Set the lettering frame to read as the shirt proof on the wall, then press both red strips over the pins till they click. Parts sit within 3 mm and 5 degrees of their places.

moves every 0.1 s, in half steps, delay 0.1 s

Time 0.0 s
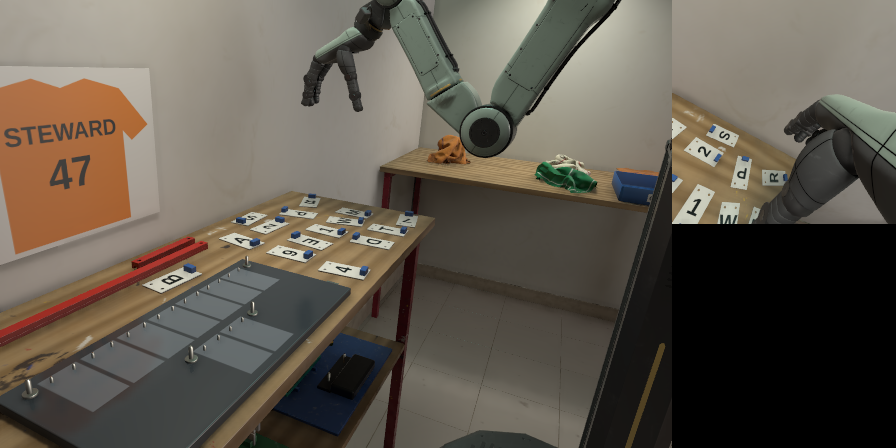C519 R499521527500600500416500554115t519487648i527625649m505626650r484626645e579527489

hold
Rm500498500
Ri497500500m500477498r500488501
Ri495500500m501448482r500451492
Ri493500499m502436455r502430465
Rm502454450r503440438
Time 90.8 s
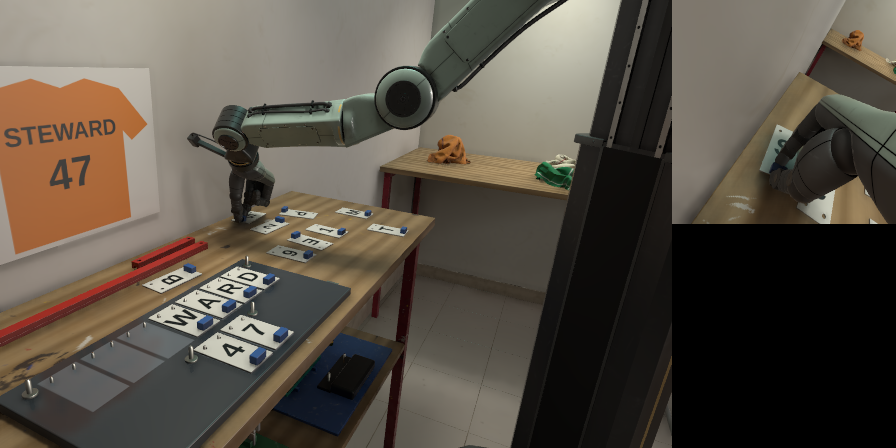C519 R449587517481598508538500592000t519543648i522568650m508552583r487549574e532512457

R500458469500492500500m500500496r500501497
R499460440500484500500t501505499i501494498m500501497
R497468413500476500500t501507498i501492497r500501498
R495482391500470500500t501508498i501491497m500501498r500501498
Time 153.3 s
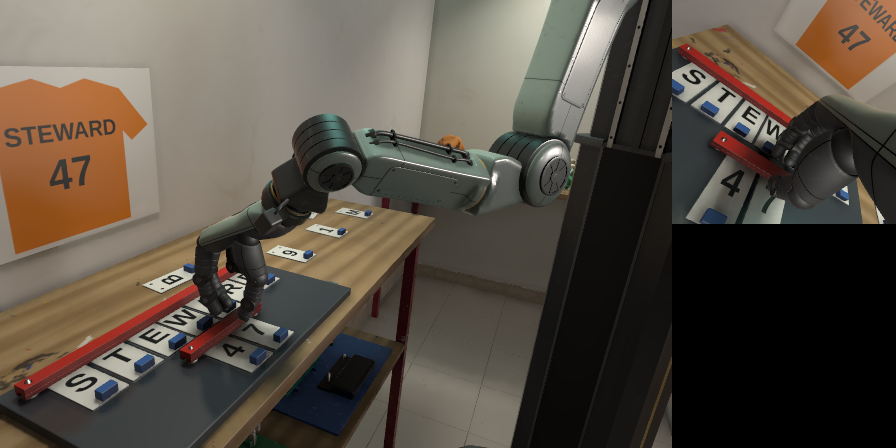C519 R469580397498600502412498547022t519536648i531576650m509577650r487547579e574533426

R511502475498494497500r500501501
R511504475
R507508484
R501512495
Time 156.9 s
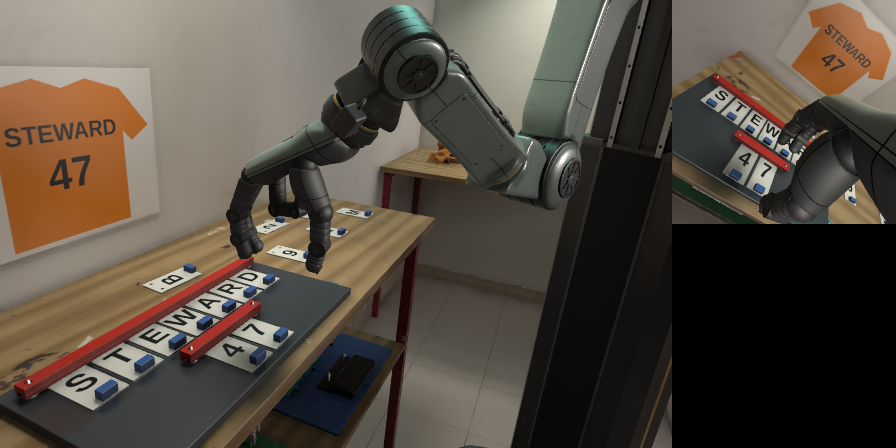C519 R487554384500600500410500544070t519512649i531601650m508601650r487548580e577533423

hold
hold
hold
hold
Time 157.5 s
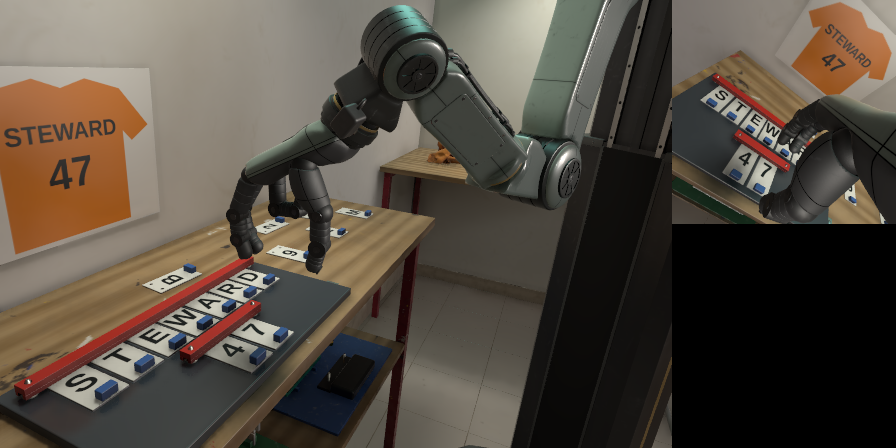C519 R487554384500600500410500544070t519512649i531601650m508601650r487548580e577533423

done
